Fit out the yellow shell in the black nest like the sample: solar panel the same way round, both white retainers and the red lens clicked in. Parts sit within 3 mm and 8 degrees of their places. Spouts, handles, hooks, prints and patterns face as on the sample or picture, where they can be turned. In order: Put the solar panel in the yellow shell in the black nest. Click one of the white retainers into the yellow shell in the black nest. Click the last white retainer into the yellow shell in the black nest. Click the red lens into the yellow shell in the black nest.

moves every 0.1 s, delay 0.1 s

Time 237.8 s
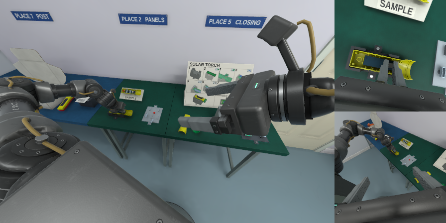C546 R516545295438557553562495578110e620515255 L422647392508589545598500482011e374559324

L501501499500500500510
L501501500500500500506
hold
hold
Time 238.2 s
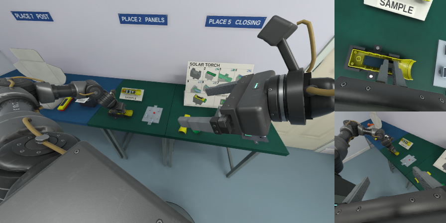C546 R516545295438557553562495578110e620515255 L422648392508589545598500482020e374559324

L499500500
hold
hold
L500491500
L502482499500500500503
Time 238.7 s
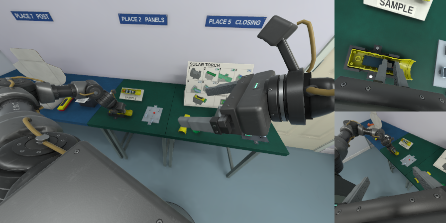C546 R516545295438557553562495578110e620515255 L422648392508589545598500482017e374559324

L513471496500502500500
L527468491499505500500
L544477487498508501500
L554492484498510501500e521507523
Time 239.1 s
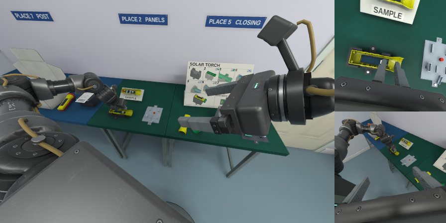C546 R516545295438557553562495578110e620515255 L431637389510590543597500477020e375558326

L560502483498511501500e528510528
L561504482498511501500e530512529
L562504481498511501500e536512531
L560504480498511501500
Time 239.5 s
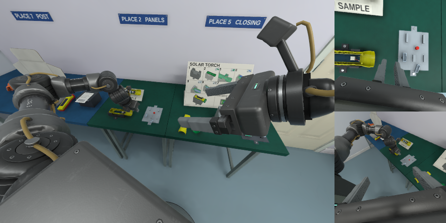C546 R516545295438557553562495578110e620515255 L451638383515591540593500464020e383561333

L555508482498510500500
L547513485498508500500
L532519490499506500500
L518522494
